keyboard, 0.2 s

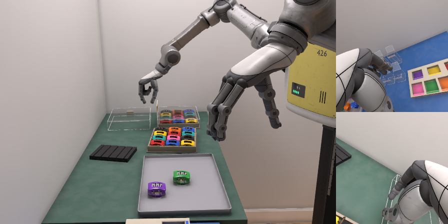R -101 403 1509, -1 100 -5, -100 0 9, 8, tips 16 33 134, 17 68 135, 7 47 80, -11 44 71. L 133 200 566, 0 100 0, 94 0 35, 104, tips 9 10 133, 25 -112 135, 7 -113 135, -11 -113 131. Base. Camera 566, -1 29 96, 100 2 0

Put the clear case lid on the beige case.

R> d2 w8 i2
